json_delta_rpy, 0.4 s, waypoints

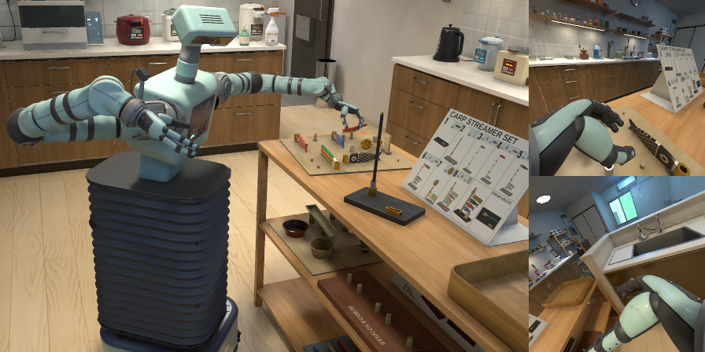R 296 -477 343, 72 57 -39, 53 -82 -21, 81, tips 13 -10 103, 18 89 104, 3 90 105. L 554 466 119, 26 -69 -68, -94 -35 0, 32, tips 13 -17 104, 20 -62 105, 6 -62 105. Base. Camera 748 -1523 732, -24 89 -39, 96 27 3

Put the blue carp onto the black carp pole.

{"right": {"position": {"x": 0.0, "y": 0.3, "z": 0.1}, "rotation": {"roll": 0.0, "pitch": 0.1, "yaw": 0.0}}, "left": {"position": {"x": -61.3, "y": 131.9, "z": -36.0}, "rotation": {"roll": 2.8, "pitch": 0.9, "yaw": -2.1}, "thumb": {"thumb_x": 0.1, "thumb_y": 0.2, "thumb_z": 0.0}, "index": {"index_x": 0.0, "index_y": -0.1, "index_z": 0.0}, "middle": {"middle_x": 0.0, "middle_y": -0.1, "middle_z": 0.0}}, "base": {"forward": 0.1, "left": -0.1, "turn_left": 0.0}}
